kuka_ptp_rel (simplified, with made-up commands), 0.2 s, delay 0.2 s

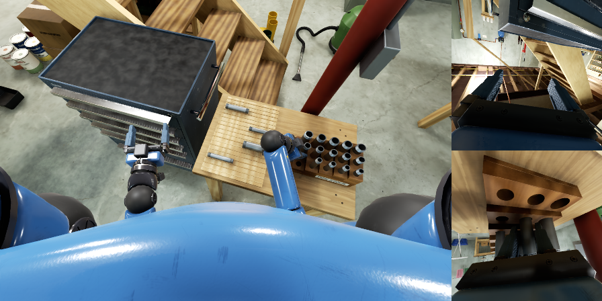R joints -12 -9 115 -46 -101 78, 404 -307 893, 16 -69 -70, 97 22 0, 35. L joints 5 -44 143 2 -12 -2, 397 244 1078, 99 9 -5, -9 100 0, 94. Torso joints 698. Base. Head 0 66. Camera 90 0 1601, 41 0 -91, 0 -100 0

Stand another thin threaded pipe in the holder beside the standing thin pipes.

R: PTP_REL {A1 -0.56, A2 0.14, A3 1.75, A4 1.57, A5 -1.62, A6 0.23}
L: PTP_REL {A1 -0.03, A2 -0.01, A3 0.00, A4 -0.12, A5 0.02, A6 0.11}
